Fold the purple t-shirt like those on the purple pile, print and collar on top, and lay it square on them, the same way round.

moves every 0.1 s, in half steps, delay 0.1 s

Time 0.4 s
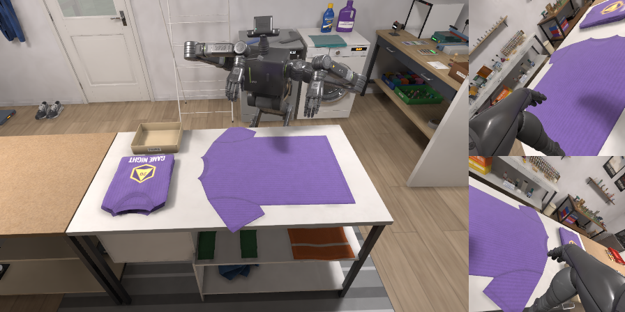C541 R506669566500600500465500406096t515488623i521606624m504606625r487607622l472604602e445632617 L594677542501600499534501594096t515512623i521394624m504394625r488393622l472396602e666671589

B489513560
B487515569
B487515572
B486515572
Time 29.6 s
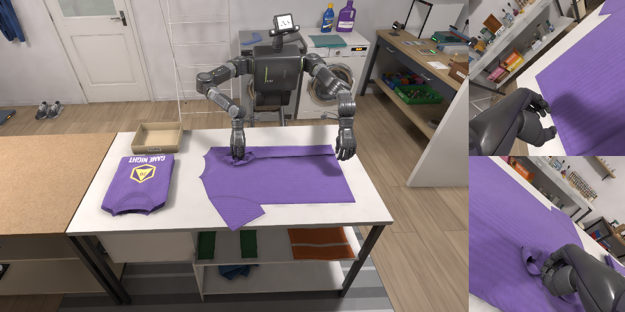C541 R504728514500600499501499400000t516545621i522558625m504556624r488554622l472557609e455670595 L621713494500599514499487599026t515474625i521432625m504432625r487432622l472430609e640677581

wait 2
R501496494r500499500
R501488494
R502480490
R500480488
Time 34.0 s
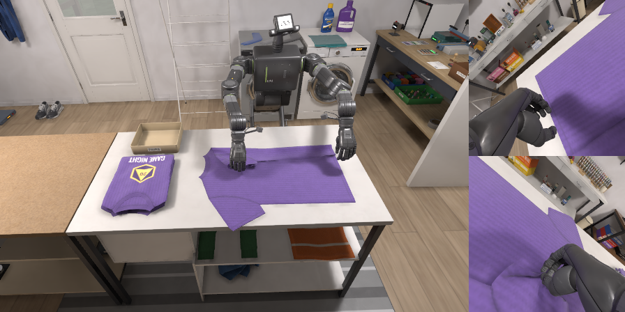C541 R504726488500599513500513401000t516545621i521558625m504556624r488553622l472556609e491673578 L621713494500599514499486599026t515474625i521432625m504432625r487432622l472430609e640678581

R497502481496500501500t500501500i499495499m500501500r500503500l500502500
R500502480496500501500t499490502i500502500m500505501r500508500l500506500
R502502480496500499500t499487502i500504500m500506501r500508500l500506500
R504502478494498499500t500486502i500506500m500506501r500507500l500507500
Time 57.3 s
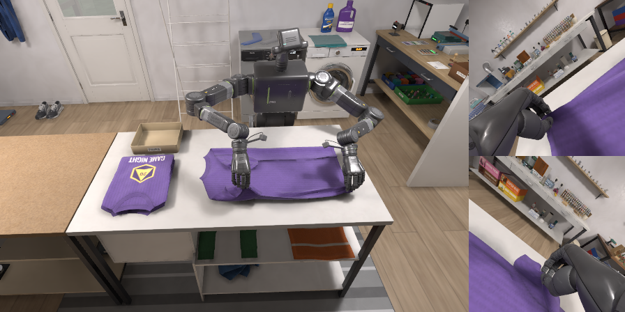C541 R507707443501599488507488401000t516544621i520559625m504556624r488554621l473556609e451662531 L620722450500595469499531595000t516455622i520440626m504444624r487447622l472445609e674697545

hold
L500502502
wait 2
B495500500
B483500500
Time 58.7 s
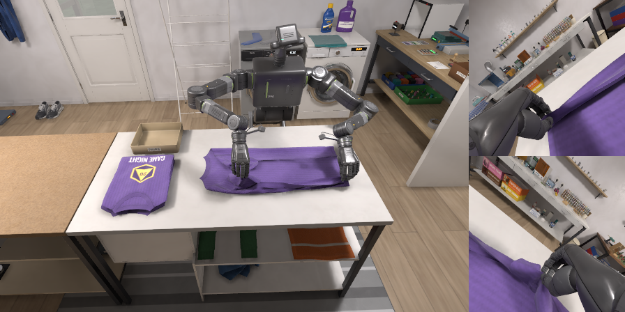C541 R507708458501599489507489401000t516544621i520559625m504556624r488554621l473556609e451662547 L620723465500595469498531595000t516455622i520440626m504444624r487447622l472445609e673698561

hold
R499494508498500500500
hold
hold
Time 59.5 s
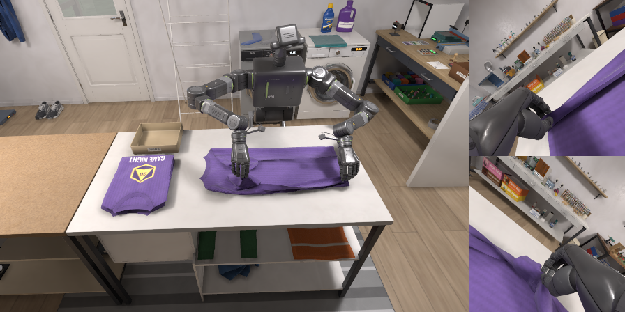C541 R507707459501599488507488401000t516544621i520559625m504556624r488554621l473556609e450662548 L620723465500595468499532595000t516455622i520440626m504444624r487447622l472445609e673697561

R500502533494504499500 L501502504490500500500
R499504536494504499500 L501502504488500500500
R498506542494504501500 L501504504486500499500
R497508546494504501500 L501502504486500499500
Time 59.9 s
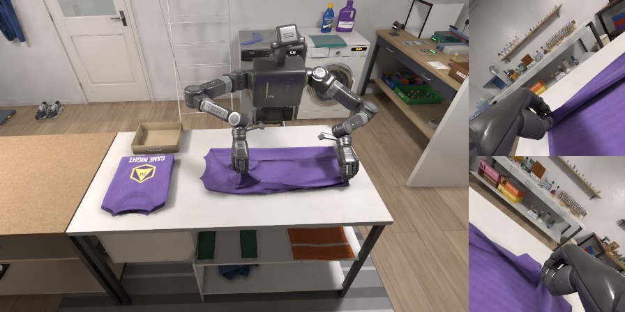C541 R507707465501599484505484401000t516544621i520559625m504556624r488554621l473556609e447662550 L620723465500593462499538593000t516455622i520440626m504444624r487447622l472445609e674699563

R499510549494504499500 L501502504486500499500
R499510549492504499500 L501500504484500499500
R499510551492502500500 L501504504484500499500
R501512551492502500500 L501504504484500499500
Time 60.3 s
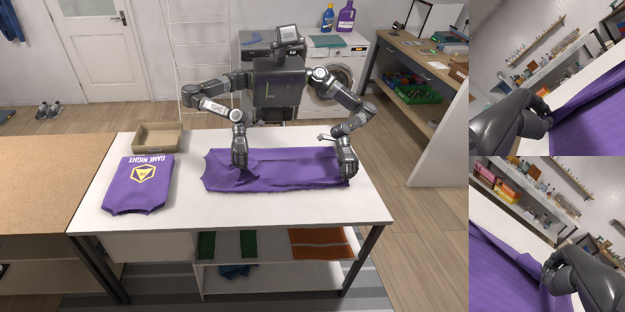C541 R506709474501598479502479402000t516544621i520559625m504556624r488554621l473556609e442664555 L620722466500588453499547588000t516455622i520440626m504444624r487447622l472445609e675701566

R499516549494500499500 L501502504484500499500
R499520547494500499500 L501502504482500499500i500515495
R500522545494500501500 L501502504484500501500
R500526543494500501500 L501504506486500501500
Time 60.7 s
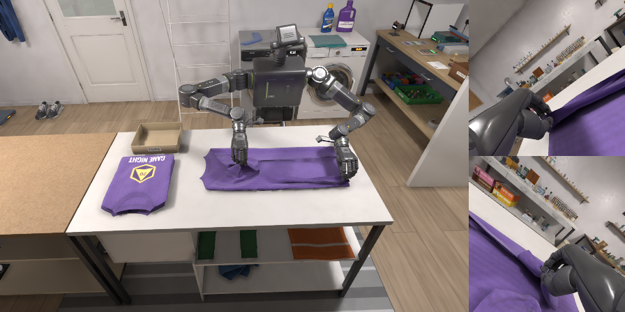C541 R506712485500596473501473404000t516544621i520559625m504556624r488554621l473556609e437667561 L620722466501581442499558581000t517455622i521441626m504444624r487447622l472445609e676706570

R499526538 L501504504486500499500r500501500l500501500
R498526534496500499500 L501502504486500499500
R499524528496500499500 L501502504488500500500
R499520524 L501502504492500500500
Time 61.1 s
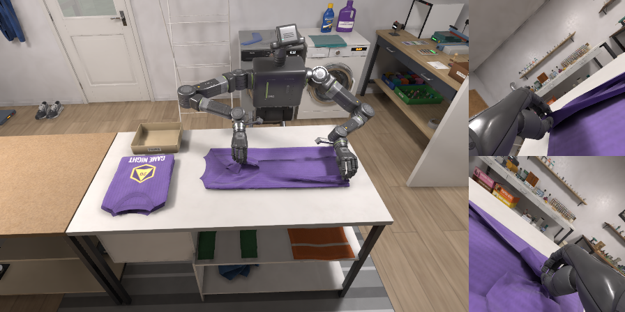C541 R506716491501595470501470405000t516545621i520559625m504556624r488554621l473556609e435670564 L621723466501576435499565576000t517455622i521441626m504444624r487448622l472446610e676708572

R501512514498500500500 L500502502
L500502500498500500500
R500502502
hold
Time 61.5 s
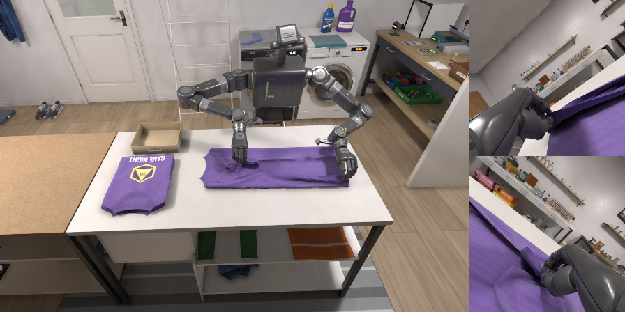C541 R506718493501595469501469405000t516545621i520559625m504556624r488554621l473556609e434671566 L621723466501574433499567574000t517455622i521441626m504444624r487448622l472446609e676709574

hold
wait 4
R501504506 L501502506
R500508510502500500500 L500504508502500500500e506488499
R499510514 L502504513
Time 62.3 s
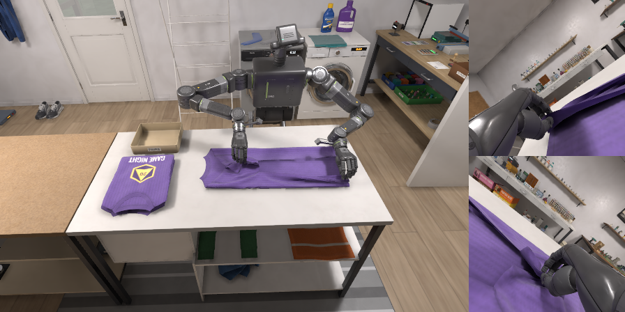C541 R506719493501595469501469405000t516545621i520559625m504556624r488554621l473556609e434671566 L621723467501574433499567574000t517455622i521441626m504444624r487448622l472446609e676709574

R499512516504500501500 L502504513
R499512518 L501508514502500500500
R501512518504500501500 L501506514
R501512518e500494502 L501506516502500500500
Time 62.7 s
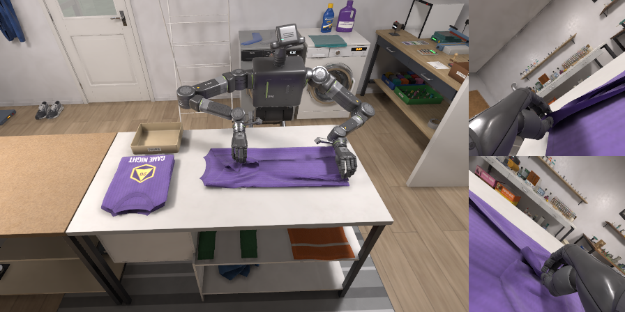C541 R506721496501596471501471404000t516545621i520559625m504556624r488554621l473556609e434672567 L621724469501575434499566575000t517455622i521441626m504444624r487448622l472446609e677708575

R501512518504500501500e498492502 L501506514502500498500
R499510514 L500506512
R500510512 L500506510502500500500
R499506508502500500500
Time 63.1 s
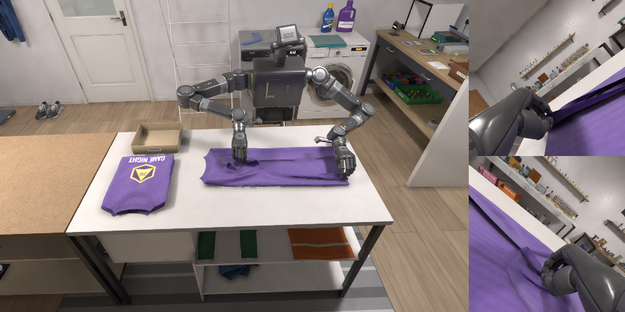C541 R506723499500596473501473404000t516544621i520559625m504556624r488554621l473556609e433671567 L621725472501576435499565576000t517455622i521441626m504444624r487448622l472446609e678708576

hold
hold
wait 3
R502502500
hold
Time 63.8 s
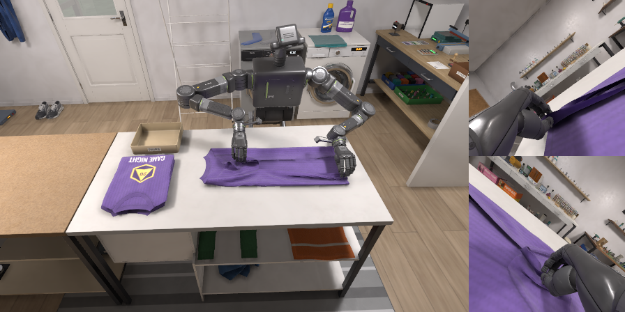C541 R506723500500597474501474403000t516544621i520559625m504556624r488554621l473556609e433672567 L621725472501576436499564576000t517455622i521441626m504444624r487448622l472446609e678708577

hold
R500502502
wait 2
L500500502502500500500t500489496i499513496m501504499
Rt500506498i500492498 L500500502504500501500t500490496i499512496m501503499
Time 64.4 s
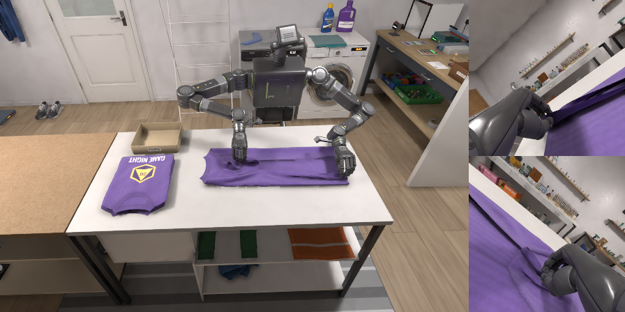C541 R506723500500597474501474403000t516544621i520559625m504556624r488554621l473556609e433672567 L621725472501577436499564577000t517455622i521441626m504444625r487448622l472446609e678708576

Rt500504499i500494499m501499500 L500500500506500499500t500494498i499509497m500502499r500498500l500498500
Rt500502499 L500502500506500499500t499503501i499504498m500499500r500495500l500495500
R500500502502500500500t500499500i500496499m500501500r500501500l500501500 L500500500508500500500t498510502i500499499m500496500r500492500l500493500
Rt499494502i500500499m500503501r500505500l500505500 L500500500510500500500m500497501r500494500l500494500
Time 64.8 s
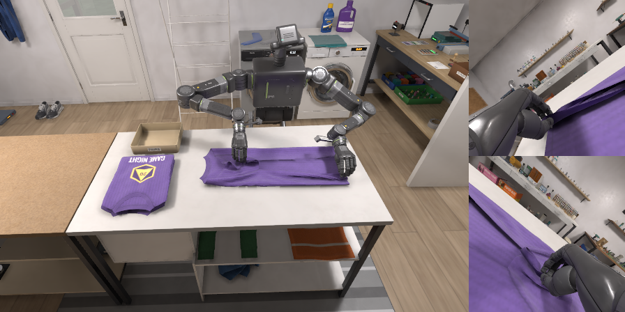C541 R506723500500597475501475403000t516543622i521558625m504556624r488554621l473556609e433672567 L621725472501580440499560580002t516460623i521443625m504443625r487444622l472442609e678707575

R500500502504500499500t499489502i500505500m500506501r500509500l499509500 L502498498512500500500t499511501i500494500m500495500r500493500l500493500
Ri500504501m500504501r500506500l500506500 L500500498514500501500t500505500i500497500m500498500r500497500l500497500
R500500502504500501500t500491501i500506501m500506500r500507500l500507500 L500500498518500501500t500506500i500495500m500494500r500494500l501494500
R502498502504500501500t500496500i500502500m500502500r500503500l500503500 L498500498522500500500t500502500i500498500m500497500r500497500l501497500
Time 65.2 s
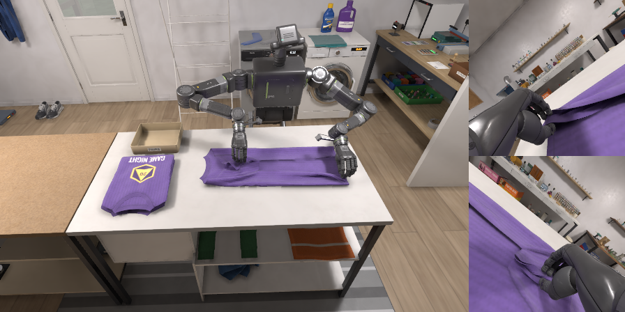C541 R506723500500597477501477403013t515533624i521561626m504561625r488562621l472563609e433671567 L621725472501584447499553584015t515469624i521438625m504439625r487438622l472436609e678705573

R501496504506500499500t500495500i500505500m500505500r500505500l500505500 L501500496526500501500t500506500i500494500m500493500r500494500l500493500
R501496506506500499500t500498500i500502500m500502500r500502500l500502500 L501502496530500502500t500503500i500497500m500497500r500498500l500497500
R499496506508500500500t500496500i500504500m500504500r500504500l500504500 L501502496531500500500t500505500i500494500m500495500r500495500l500495500e490468466
R500496508508500501500r500502500l500502500 L500502498531500500500
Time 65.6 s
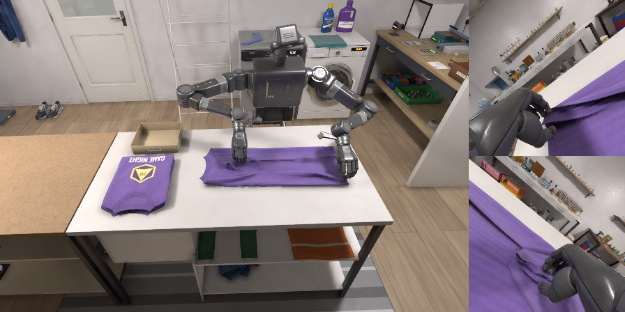C541 R506722501500598482501482402023t515528624i521566625m504566625r488567621l472569609e434670567 L621726471500594466499534594027t515474624i521432625m504432625r487432622l473430610e677699566

R502492509508500501500t500496500i500504500m500503500r500503500l500503500 L499502504526500501500
R504488511508500500500m500502500r500502500 L498504512524500501500
R506484511508500500500m500502500r500502500l500502500 L499502524522500500500
R508482514510500500500t500498500i500501500m500502500l500502500 L500502533518500501500
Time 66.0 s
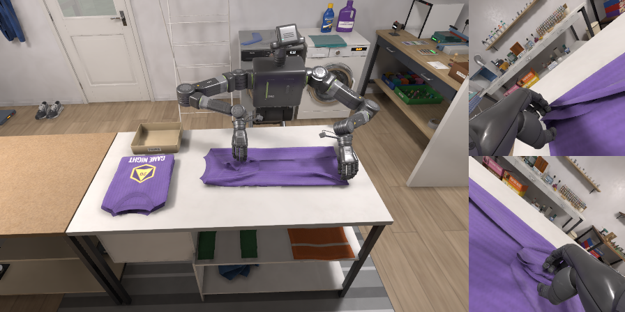C541 R507720503500599487501487401030t515525624i521569625m504569625r488570621l472571609e434668566 L621726473500598482499518598031t515476624i521430625m504430625r487429622l473427610e675696563

R510480512508500501500r500501500 L501502539514500501500
R510478510508500501500 L500502543510500500500
R513478508506500501500 L499500549508500500500
R511476506506500499500 L499498551
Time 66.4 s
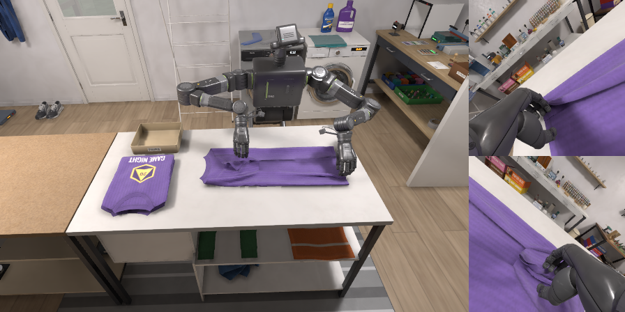C541 R509716505500600493501493400032t515523624i521570625m504570625r488571621l472573609e435666565 L621726481500600491499509600031t515476624i521429625m504430625r487429622l473427610e677695564

R511476504506500499500 L499498547504500501500
R509476504 L498496540504500501500
R511478504504500501500 L500492531506500499500
R511478504504500501500 L499484524506500499500
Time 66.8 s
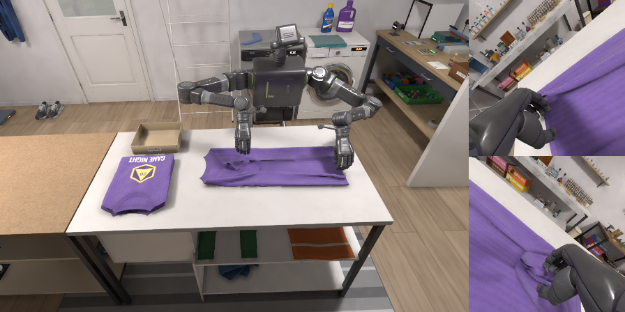C541 R511711506500600496501496400032t515523624i521570625m504571625r488571621l472573609e436663563 L621725490500600494499506600031t515476624i521429625m504430625r487429622l473427610e680694568

R512476502504500501500 L500474520504500501500
R510478502 L501468516504500501500e505476495
R509480504502500500500 L502462513504500501500
R507482503 L500462510504500501500
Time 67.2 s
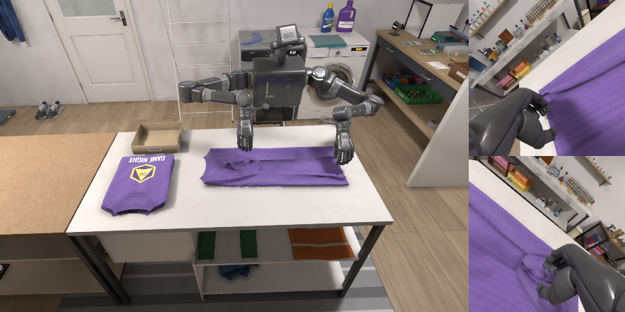C541 R513706506500600499501499400032t515523624i521570625m504571625r488571621l472573609e439660560 L621719494500600498499502600031t515476624i521429625m504430625r487429622l473427610e681690568

R508482501 L500464508504500501500
R508486501 L501470506
R506492501 L499482504
R502498502
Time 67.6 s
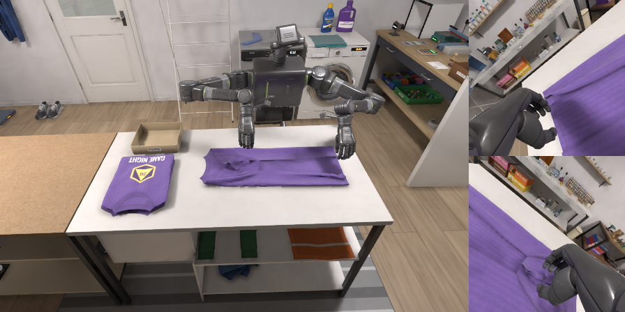C541 R515703506500600499501499400032t515523624i521570625m504571625r488571621l472573609e440659559 L621713495500600500499500600031t515476624i521429625m504430625r487429622l473427610e681688567

hold
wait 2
R500496502 L500494502
R500482502e502494502 L502480502e490496498
R499462504e503490505 L501460504498500500500e484490501
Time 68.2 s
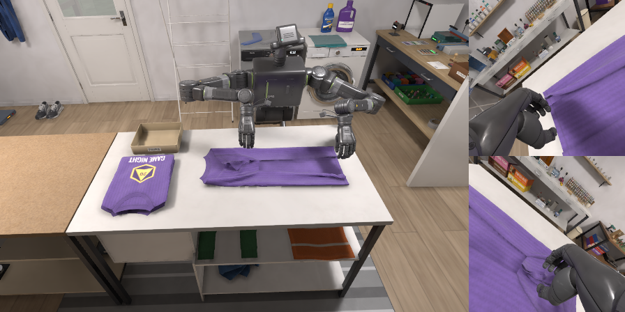C541 R515702506500600499501499400032t515523624i521570625m504571625r488571621l472573609e440659559 L621712495500600500499500600031t515476624i521429625m504430625r487429622l473427610e681688567

R499448504e505484505 L499448504e479482502
R499446504e507480503 L499448504e478476498
R500454502e507474505 L500456500e480472500
R500460500e507470505 L500460500e481470503
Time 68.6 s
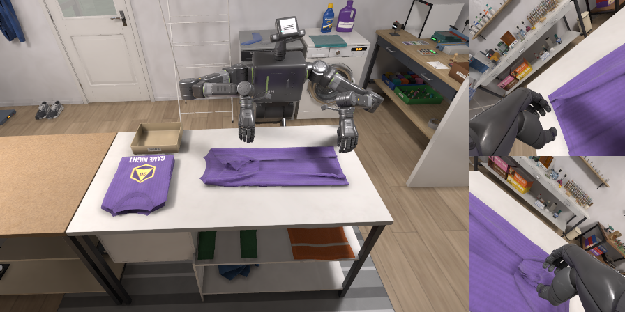C541 R515692507500600499501499400032t515523624i521570625m504571625r488571621l472573609e441656560 L621702495500600499499501600031t515476624i521429625m504430625r487429622l473427610e678685567

R500462500e507468505 L500460500e481468503
R500464500e507472505 L500464502e481472503
R500476500e505478505 L500476502e481478505
R500492500e506492503 L500492500502500500500e483494503
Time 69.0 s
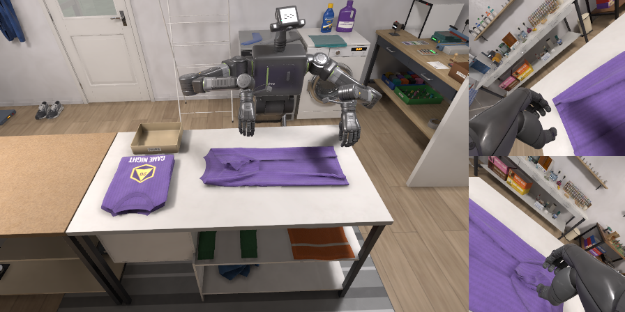C541 R515683506500600499501499400032t515523624i521570625m504571625r488571621l472573609e442651561 L621693495500600499499501600031t515476624i521429625m504430625r487429622l473427610e674680569

Re504500501 Le488502498
hold
R500498500500500500500
R500498502
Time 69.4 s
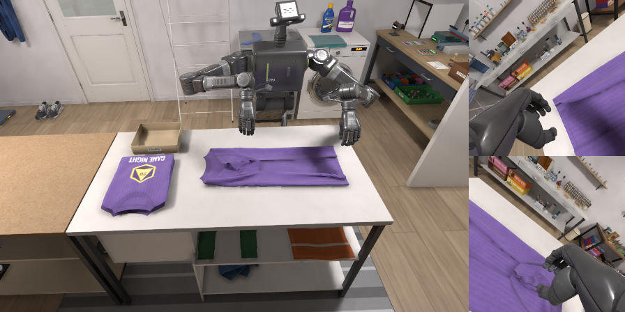C541 R515683506500600500501500400032t515523624i521570625m504571625r488571621l472573609e443650562 L621693495500600500499500600031t515476624i521429625m504430625r487429622l473427610e672680569

hold
B500499503
B501498514
B503496529
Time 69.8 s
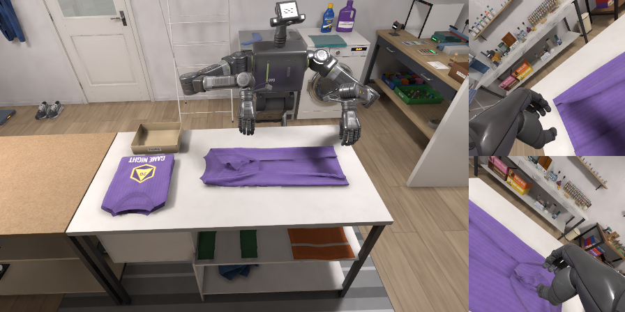C541 R515682506500600500502500400032t515523624i521570625m504571625r488571621l472573609e443650561 L621692495500600500499500600031t515476624i521429625m504430625r487429622l473427610e672680570

B506493544
B507491557
L498502500 B508490566
B509489572
